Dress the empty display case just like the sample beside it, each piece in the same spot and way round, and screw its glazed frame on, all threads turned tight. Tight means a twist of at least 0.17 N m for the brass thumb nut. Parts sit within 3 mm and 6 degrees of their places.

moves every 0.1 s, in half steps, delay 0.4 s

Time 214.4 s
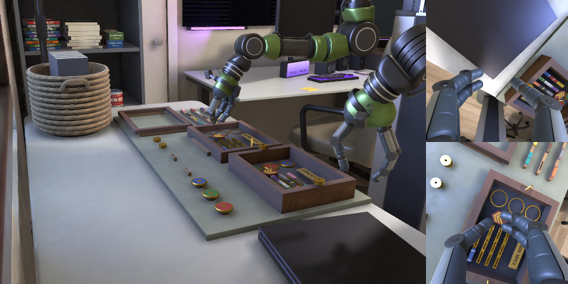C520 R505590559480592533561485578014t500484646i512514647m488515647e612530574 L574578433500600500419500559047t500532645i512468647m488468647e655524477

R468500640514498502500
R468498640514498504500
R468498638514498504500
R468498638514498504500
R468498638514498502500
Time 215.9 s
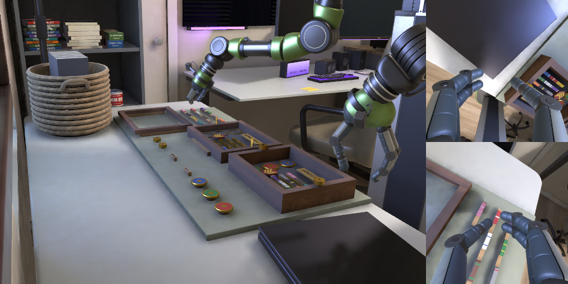C520 R485596641472577557558466574014t500484646i512514647m488515647e584529580 L573578433500600500419500559047t500532645i512468647m488468647e655524477

hold
hold
hold
hold
hold
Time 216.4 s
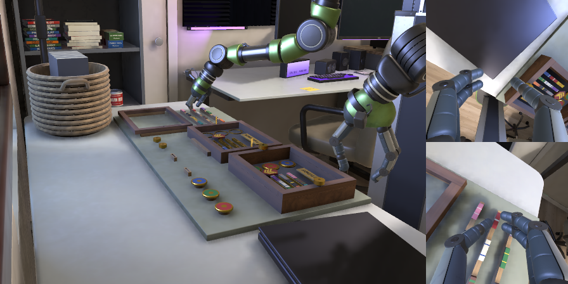C520 R484601643472575559559464573014t500484646i512514647m488515647e582528581 L573578433500600500419500559047t500532645i512468647m488468647e655524477

R502510501
R500520500
R500524500
R501520498
R503512499
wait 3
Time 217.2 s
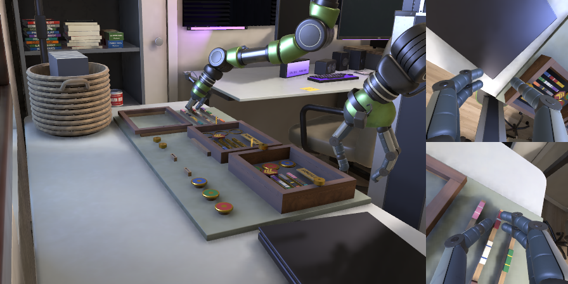C520 R484605643472575559559464573014t500484646i512514647m488515647e581528582 L573578433500600500419500559047t500532645i512468647m488468647e655524477

Rt500506500i500495500m500494500
hold
Rt500506500i500495500m500494500
Rt500506500i500495500m500498499
Rt500501500i500495500m500499499
Rt500502499i500499500m500496499
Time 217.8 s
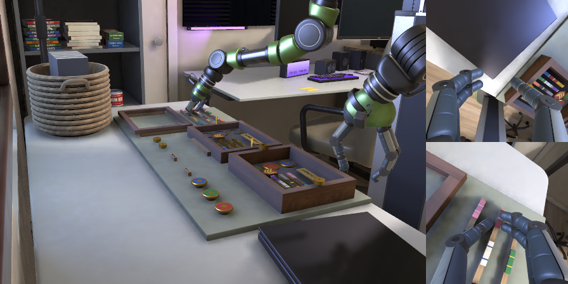C520 R484606643472575559559464573007t500488646i512511647m488511647e581528582 L573578433500600500419500559047t500532645i512468647m488468647e655524477

Rt500505498i500498499m500493498
Rt500505498i500500499
Ri500499499
hold
hold
